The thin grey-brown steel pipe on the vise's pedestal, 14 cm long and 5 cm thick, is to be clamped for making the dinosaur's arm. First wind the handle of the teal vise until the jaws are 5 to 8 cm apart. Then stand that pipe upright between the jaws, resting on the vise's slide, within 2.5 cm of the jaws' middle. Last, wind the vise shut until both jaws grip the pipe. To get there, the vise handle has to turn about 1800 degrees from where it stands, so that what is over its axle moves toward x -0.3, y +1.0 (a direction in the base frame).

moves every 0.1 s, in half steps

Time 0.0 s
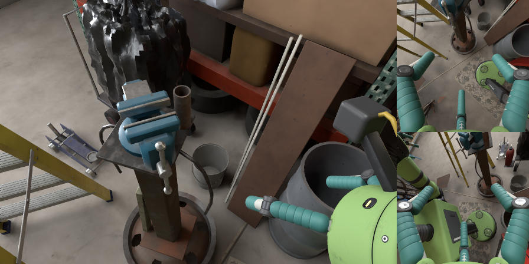C552 R641559329416554498496496600102e737579337 L529573276474584548572483568102e594540295

L500500500500500500482
L495514509506500501500
L484534522512500503468
L471562540522500506500
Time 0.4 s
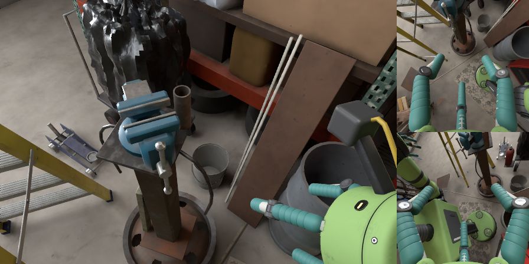C552 R641559329416554498496496600102e737579337 L528576278474582551572481567065e594540295

L460586556530500507474
L453604567536498508500
L449612572540498507474e447506516
L449616575542498508500e427510516
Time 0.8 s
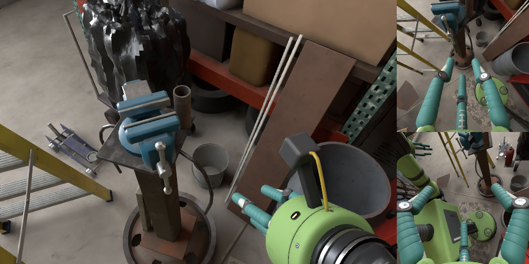C552 R641559329416554498496496600102e737579337 L520591288471570565573472562029e590540296

L446616574543496510474e412510507
L446618574543496510500e393518509
L446616574543496510481e377526501
L447618572543498510500e363534489
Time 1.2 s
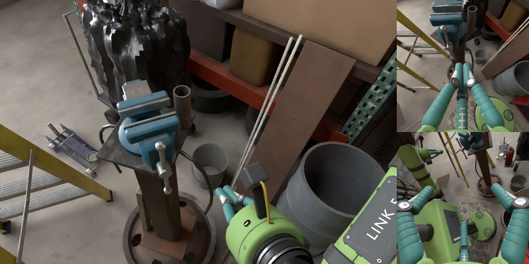C552 R641559329416554498496496600102e737579337 L512609300467552579574462556001e575542298

L447618572543498510500e356540470
L447616572543498510500e348552453
L449614572543496510500e345570453
L453606567539496508500e352590472
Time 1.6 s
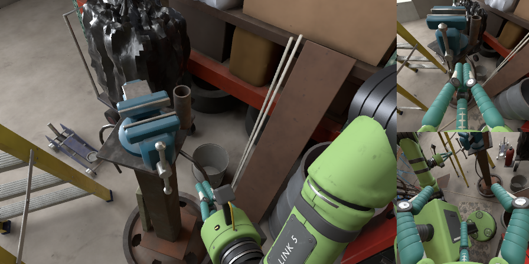C552 R641559329416554498496496600102e737579337 L504626311465531588576454547001e552550292

L460594559536496508500e373596479
L467570543525498506500
L480542526516498505500
L491516512
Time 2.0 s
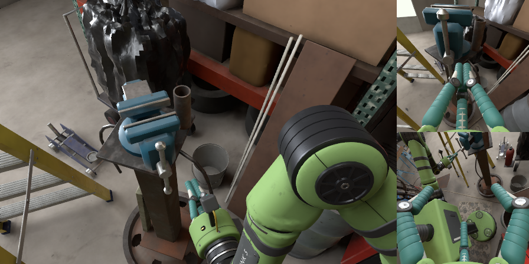C552 R641559329416555498496496600102e737579337 L499637317463518591577451541001e536562289

hold
hold
hold
L498500507
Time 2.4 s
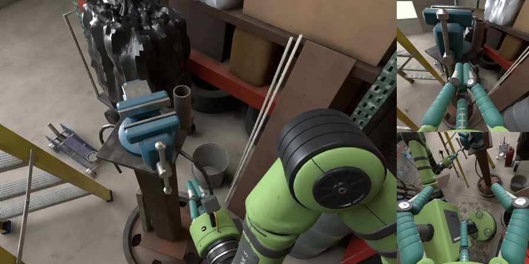C552 R641559329416554498496496600102e737579337 L499637317462517591577451541001e535563289

L489498539
L482496575
L471494600
L467494604
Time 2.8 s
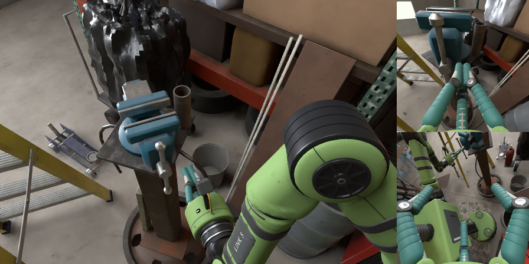C552 R641559329416554498496496600102e737579337 L496637327463517591577451541001e537562291

L456482577
L446472542e511488504
L430466504e500492490
L414472478e484506479
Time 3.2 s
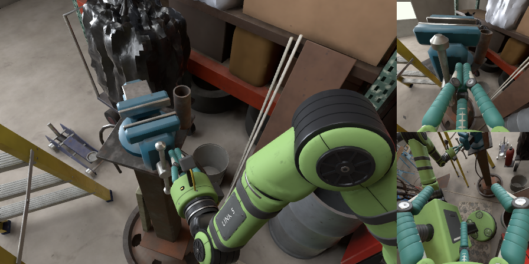C552 R641559329416554498496496600102e737579337 L488633334463517591577451541001e539561293

L398502460e456534473
L385536452e433564466
L396582457
L422620467
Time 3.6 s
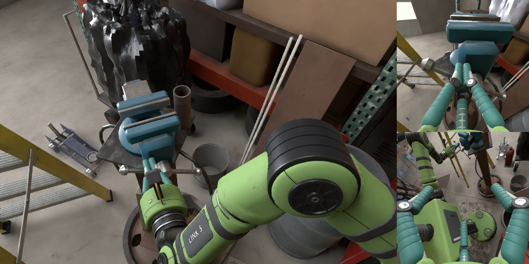C552 R642559329416554498496496600102e737579337 L473637328464517592578451539001e531568289

L469642483
L520642503
L573616522
L613576539
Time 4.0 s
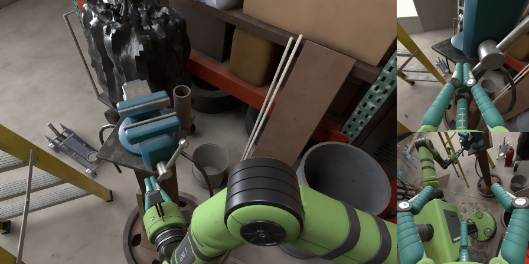C552 R641559328416555498496496600102e737579337 L475657329462516591577451541001e522582285

L632518547e514480515
L632466547e538436523
L603410539e562400525
L568374526e584382526
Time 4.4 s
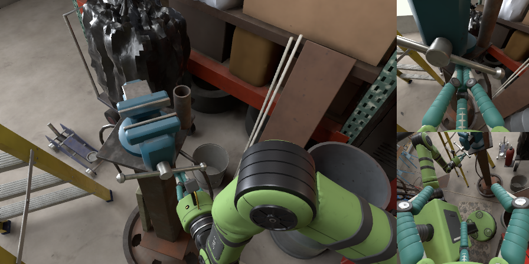C552 R640559329416555498495496600102e737579337 L492653335462518591576451542001e526576288

L514358505e591390536
L465362487e577416524
L417394468e538456506
L385438455e495498486
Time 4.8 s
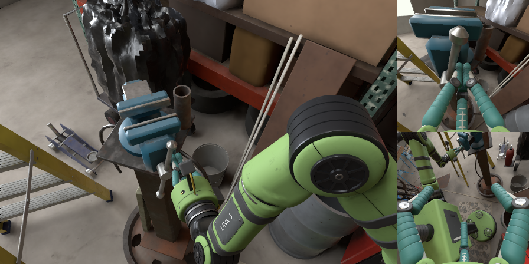C552 R642559329416554498495496600102e737579337 L488635333464520591577451541001e537562292

L372496449e448546469
L380556449e425580462
L411606460e419600461
L452638477
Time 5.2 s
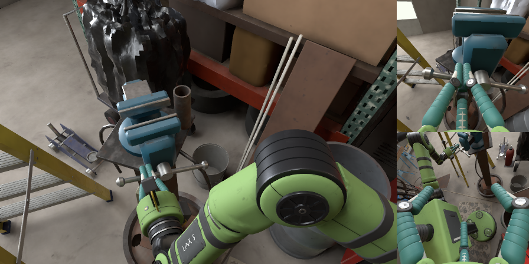C552 R642559329416554498496496600102e737579337 L472641327464516592578450539001e529571287

L509642498
L559628518
L602586535
L628538545
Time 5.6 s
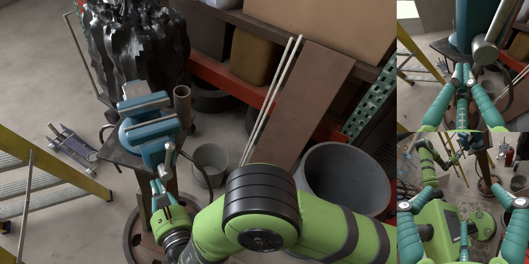C552 R641559328416555498496496600102e737579337 L479658329461515591576451541001e521583284

L633478549
L617424544e557408532
L578380529
L531358511e594384536
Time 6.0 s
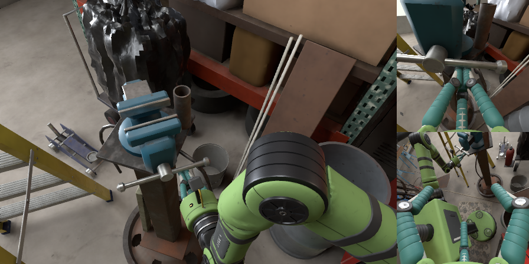C552 R640559329416555498495496600102e737579337 L494650334462519590576451542001e528573288

L474362490e582408528
L428380472e550444509
L393426459e498494484
L371480448e456536469
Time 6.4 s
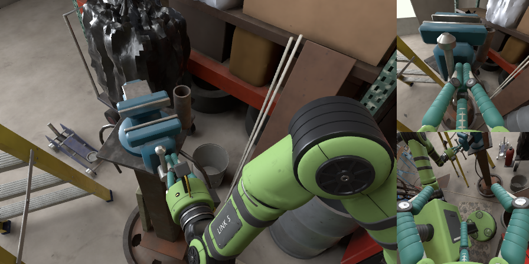C552 R642559329416554498496496600102e737579337 L485633331463518591577451541001e537562291

L375542450e429572464
L397586455e421594463
L430584468
L461560479
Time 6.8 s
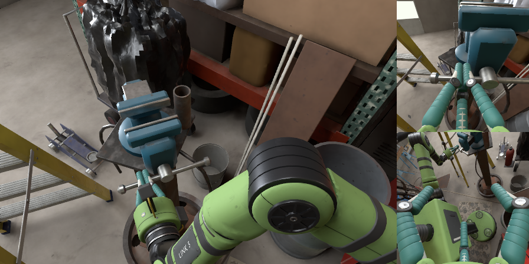C552 R641559329416554498496496600102e737579337 L470643324463516591577451540001e527573286

hold
hold
hold
hold
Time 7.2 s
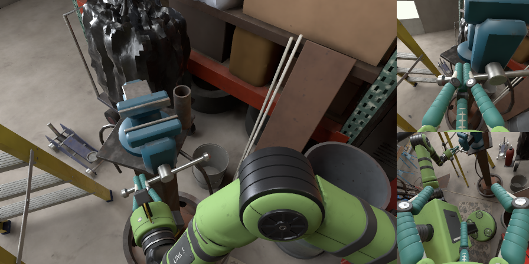C552 R641559329416554498496496600102e737579337 L469644324462517591577451541001e525576285

L516550505
L534590512
L571610526
L602594537
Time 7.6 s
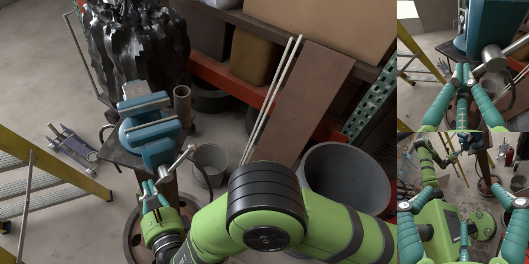C552 R641559328416555498496496600102e737579337 L474655325462516591577451541001e522581284

L627544546
L638492551e526458520
L621434546e551416527
L591390536e574390531
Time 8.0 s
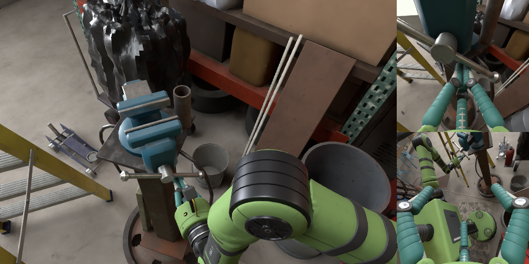C552 R640559329416555498496496600102e737579337 L490657331461517590576451543001e524578286

L541364517e593384545
L490356497e589398537
L438378475e561432516
L399410461e518472491
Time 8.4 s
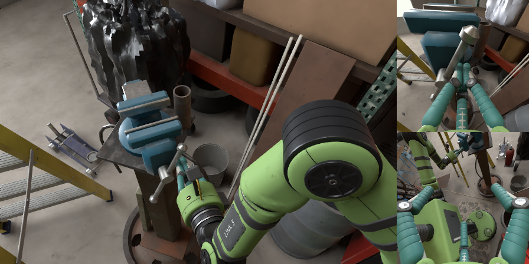C552 R641559329416554498495496600102e737578337 L491637331463519591576450541001e536563291

L375466450
L371522448
L395582455
L427622468
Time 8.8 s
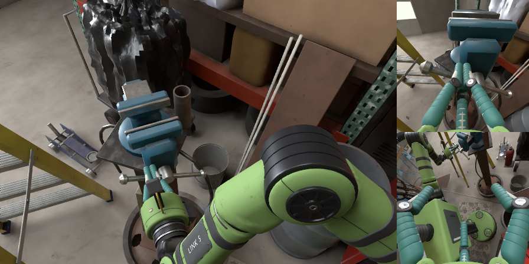C552 R642559329416554498496496600102e737579337 L474639325464517592578450539001e530568287

L480640487
L533638507
L581610526e476548488
L617568541e494514499
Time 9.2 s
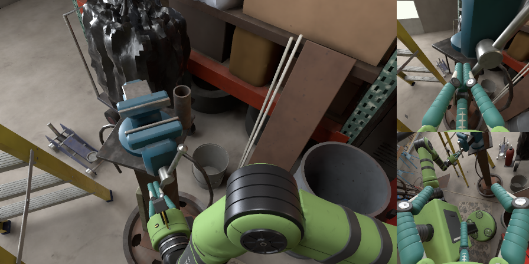C552 R641559329416554498496496600102e737579337 L477657325462515591577451541001e522582283

L632510547e518468514
L628454548
L598402538
L561368524e592382553
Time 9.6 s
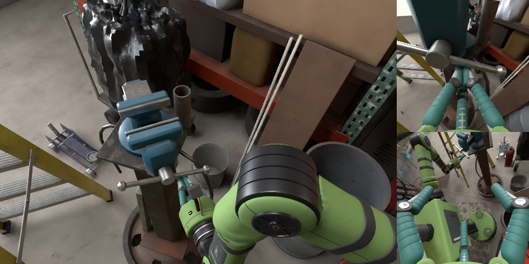C552 R640559328416555498495496600102e737579337 L494652331461518591576451542001e526575286

L505358504e591394543
L458366485
L409406464
L379450452
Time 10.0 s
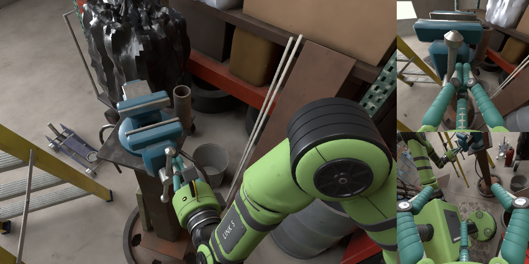C552 R642559329416554498496496600102e737578337 L488634329463518591577451541001e537561291

L373514447
L384568451
L420616465e419604457
L465642481e427606458
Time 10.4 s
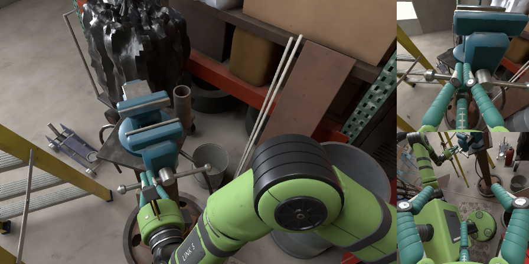C552 R642559329416554498496496600102e737579337 L473642323464516592578451539001e528571286

L522640503
L571622521
L612576537
L632526547
